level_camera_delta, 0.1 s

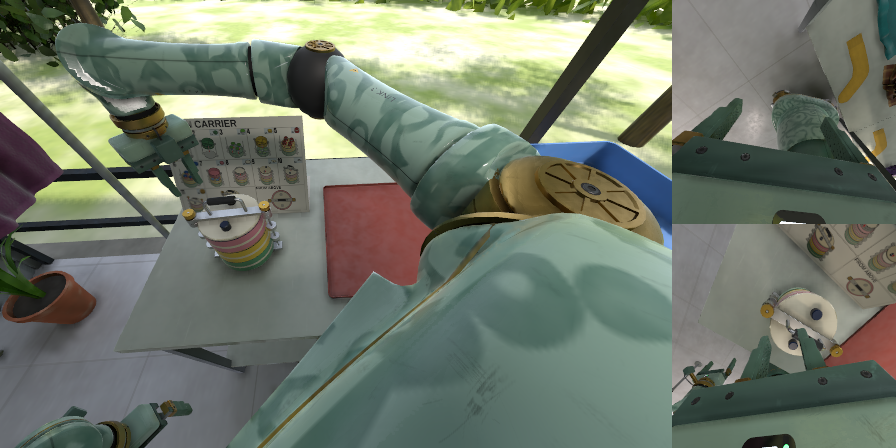R -314 315 357, -1 100 1, 60 0 80, 38. L -356 616 -58, 0 100 0, 65 0 76, 110. Base. Head -50 52. Camera 1385, 0 78 62, 100 0 0

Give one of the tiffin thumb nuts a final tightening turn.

R547493506500481500500 L500500500500500500500
